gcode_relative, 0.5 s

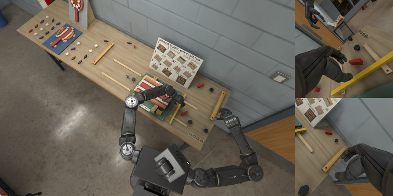R 523 -291 230, -1 0 -100, 100 -1 -1, 41, tips 13 13 105, 20 66 105, 5 66 106, -8 33 56, -18 33 50. L 553 -4 108, -2 -17 -99, 13 98 -17, 36, tips 13 -15 105, 20 -63 106, 5 -64 105, -8 -33 56, -18 -33 50. Base. Camera 23 65 1355, 37 14 -92, 34 -94 0

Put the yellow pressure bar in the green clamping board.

T2 G91 G1 X0.2 Y-3.5 Z-19.4 A0.2 B0.3 C-1.0 S35.9
